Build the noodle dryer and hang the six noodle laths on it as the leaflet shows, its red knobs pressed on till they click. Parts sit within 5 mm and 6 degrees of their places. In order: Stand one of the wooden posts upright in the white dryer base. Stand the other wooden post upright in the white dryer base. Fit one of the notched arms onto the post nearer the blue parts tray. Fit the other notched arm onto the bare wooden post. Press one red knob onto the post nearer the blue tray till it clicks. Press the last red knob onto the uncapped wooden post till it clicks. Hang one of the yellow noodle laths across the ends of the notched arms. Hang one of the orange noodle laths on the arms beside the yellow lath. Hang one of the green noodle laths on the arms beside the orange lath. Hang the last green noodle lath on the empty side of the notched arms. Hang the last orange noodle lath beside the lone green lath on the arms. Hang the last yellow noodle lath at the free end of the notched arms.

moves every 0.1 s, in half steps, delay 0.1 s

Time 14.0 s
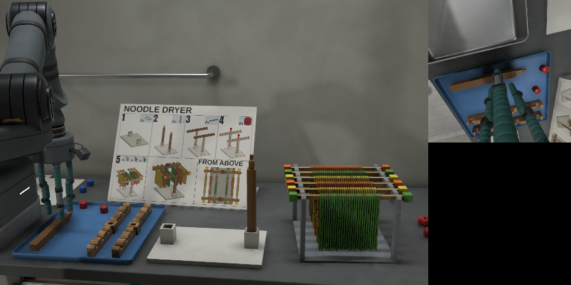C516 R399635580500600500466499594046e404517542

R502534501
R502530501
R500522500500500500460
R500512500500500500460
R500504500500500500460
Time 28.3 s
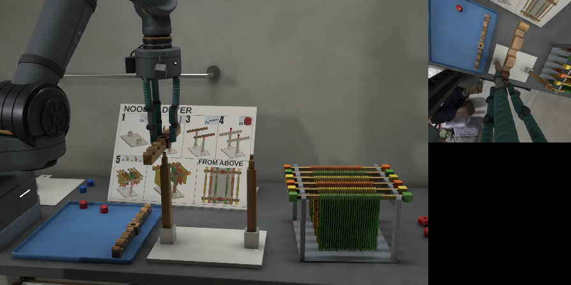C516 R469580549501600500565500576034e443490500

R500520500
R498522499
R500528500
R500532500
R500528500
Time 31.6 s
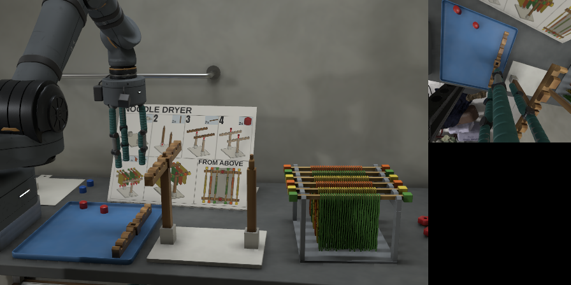C516 R447601567501600499565500576049e434499518

R499598502
R503592500
R504580498
R503564500e509542512
R501542498e506532505
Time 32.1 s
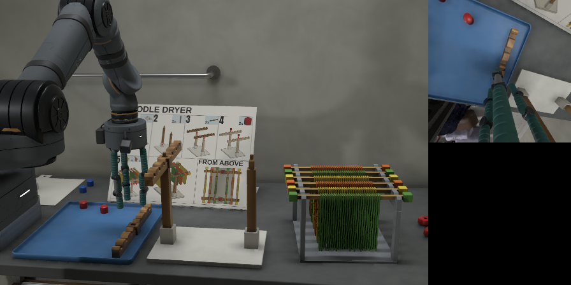C516 R446625568501600499565500576049e436513527

R501524498
R501512498
hold
hold
hold
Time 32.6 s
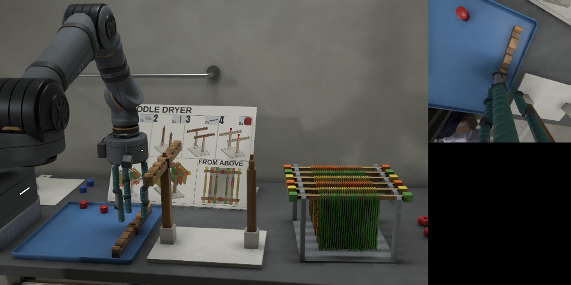C516 R447634568501600500565500576049e437518528

R500506500
R499514502
R499524502
R500530500
R500526500
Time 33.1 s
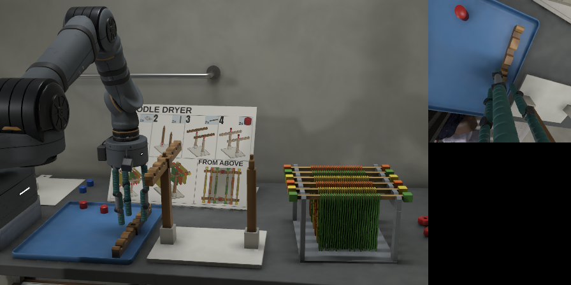C516 R446636568500600500565500576049e437520529

R500518500500500500460
R500510500500500500460
R501504498500500500460
R501500498500500500460
R500500500500500500464
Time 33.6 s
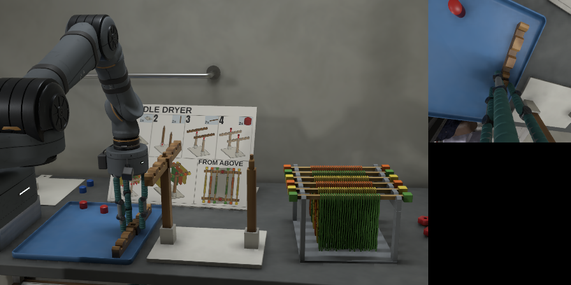C516 R446641568500600500565500576035e437524530

hold
hold
R500490500
R500478500
R501458498
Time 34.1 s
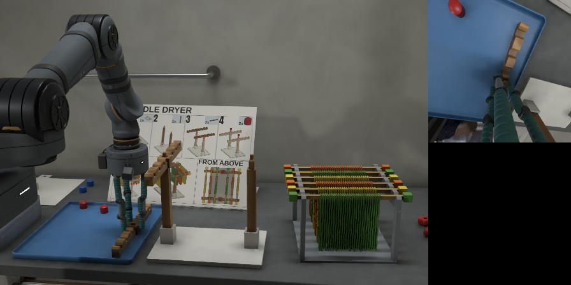C516 R446641568500600500565500576034e437523530

R502436497
R508416496
R511404496
R516398492
R520398490
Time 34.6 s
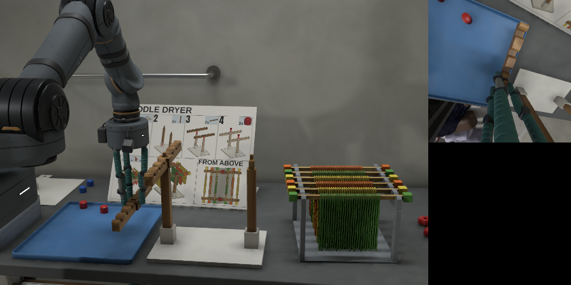C516 R448621567501600500565499576034e437510523

R524398488
R527398488
R535402487
R545406484
R557416478
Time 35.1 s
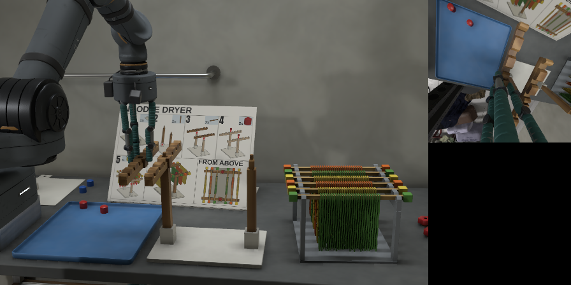C516 R454596564501600500565499576034e438496513

R569426475
R580444471
R591462469
R600480465
R600496465
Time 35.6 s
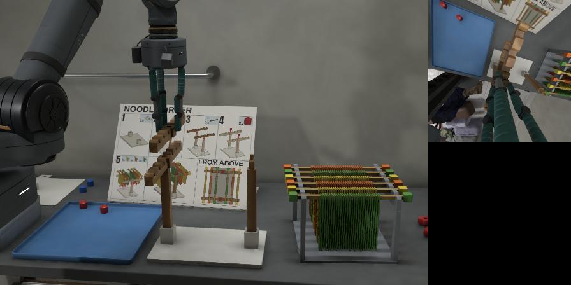C516 R475575556500600500565500576034e446493506

R601506467
R601512467501500498500
R600516465
R597518466
R583516473500500497500
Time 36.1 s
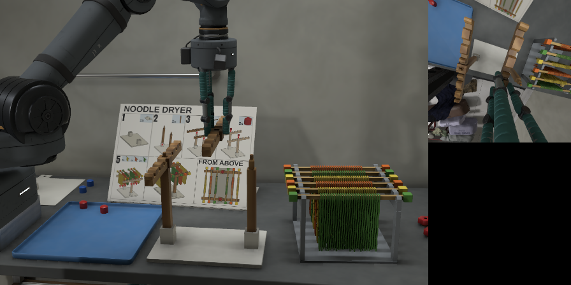C516 R502576546500600500565500576034e461502504

R567512478
R544506486
R527502491
R514500495
R504500498501500498500
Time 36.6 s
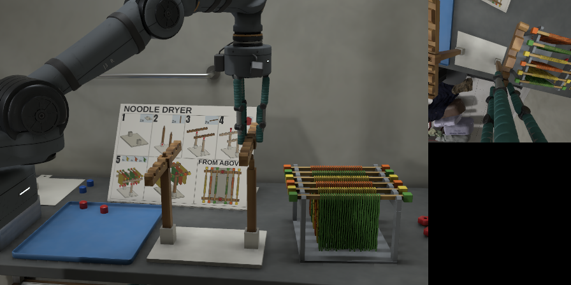C516 R517579540500600500565500576034e471512505

hold
hold
R500506500
R499514502
R497518500498500499500
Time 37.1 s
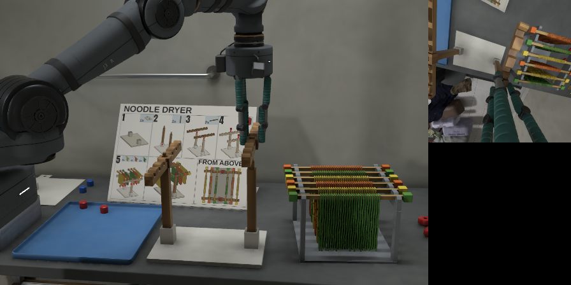C516 R519580540501600500565499576034e471512505

R497518500
R500520500500500500500
R500522500
R500528500
R500530500
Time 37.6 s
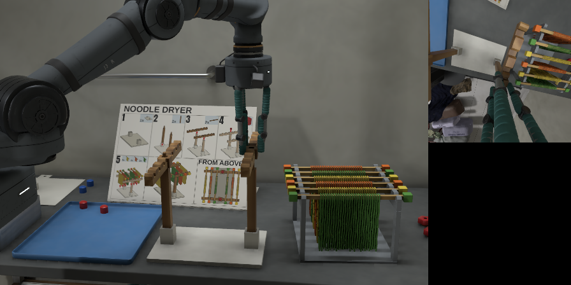C516 R518586540501600499565500576034e471512504

R500526500
R500518500
R500508500
hold
hold
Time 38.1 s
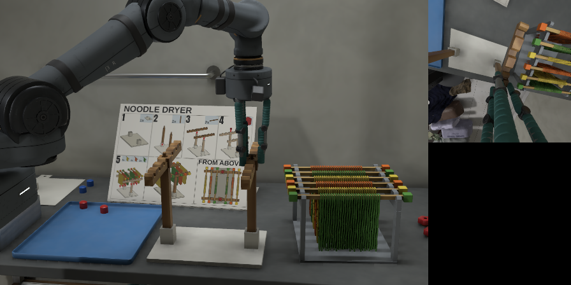C516 R518591540501600499565500576034e472513504

hold
R500502500500500500510
hold
hold
hold
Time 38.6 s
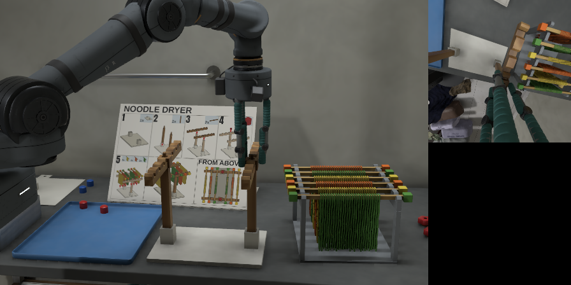C516 R518592540502600499565500576044e472513504

R500494500
R500484500
R495472504
R484460511
R467452523500500500491
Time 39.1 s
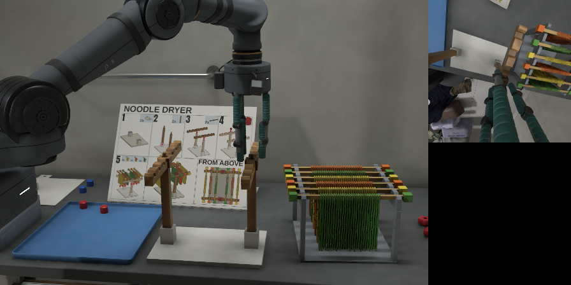C516 R517587541502600499565499576044e471512504

R442452536
R424458547
R414462553
R413470554
R410480555499500502500
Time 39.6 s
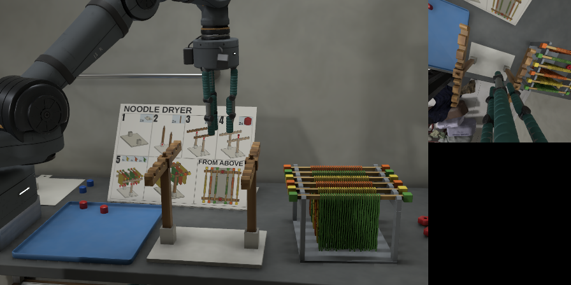C516 R502576551502600500565499576035e460503508

R409492554
R409504554
R410518552
R413532552
R414544550
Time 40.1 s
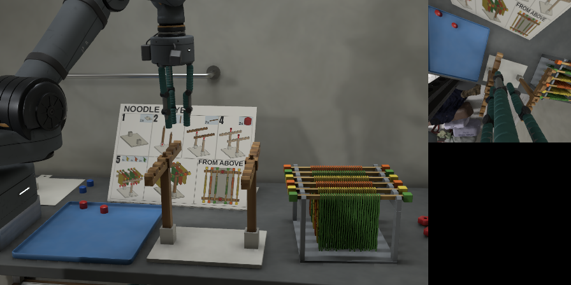C516 R474576568502600499565499576035e446499516

R419552546
R423556542e470524530
R424560543
R427562543
R425562546
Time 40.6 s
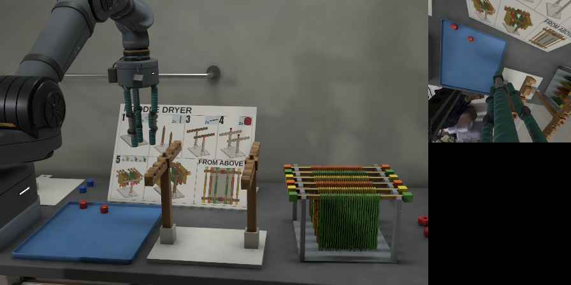C516 R453591581502600499565500576035e436504525

R425560549502500501500
R425560549
R430562549502498501500
R431562551
R431564551
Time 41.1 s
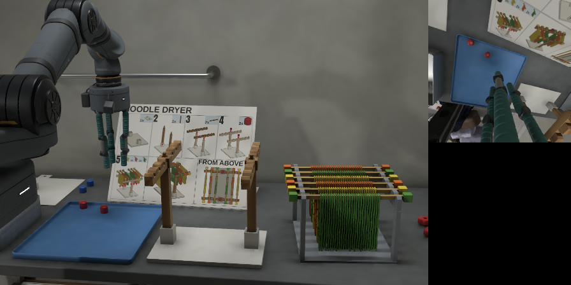C516 R434607593501600499565500576035e425516538

R434566547
R436566547
R437568550
R442562546
R451552538
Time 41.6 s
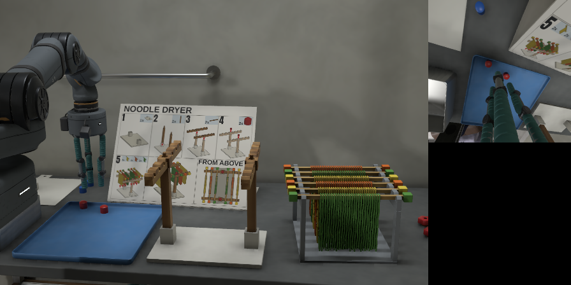C516 R414627608500600499564501576035e412533552

R465538526504500501500
R478524519
R491512511
hold
R500500503
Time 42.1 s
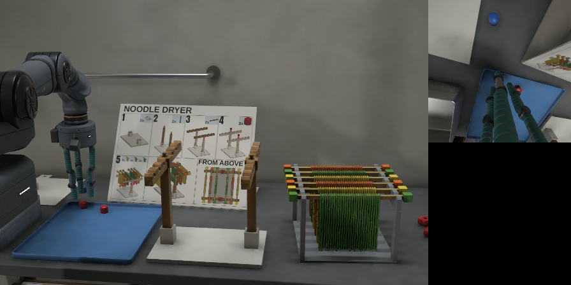C516 R407635613500600500564500576035e405544557

R500498500500500500500
hold
hold
R502506501
R502512501
R502520501
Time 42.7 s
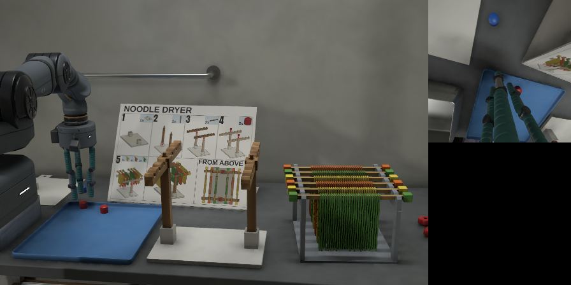C516 R407636613500600500564500576035e405545557

R500526500
R500522500
R502514501503500500464
R502508501
R500504500500500500500
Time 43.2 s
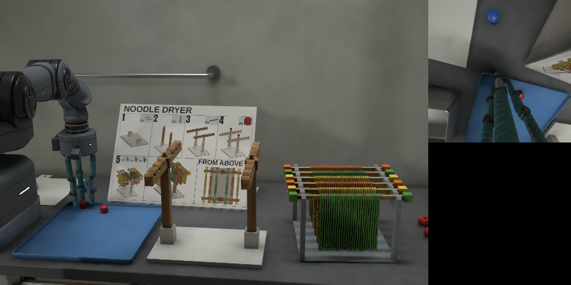C516 R407641613500600501564499576035e405548557

hold
hold
hold
hold
hold
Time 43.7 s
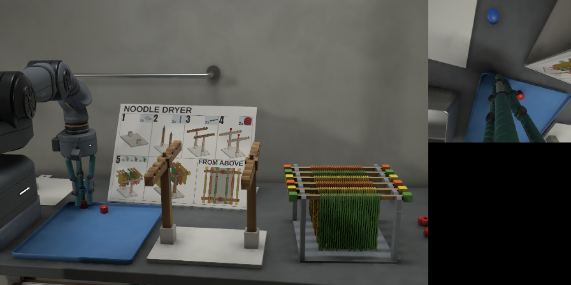C516 R407641613500600501564499576020e405549557

hold
R500490500
R501478498
R509460492
R519446479
R534434466
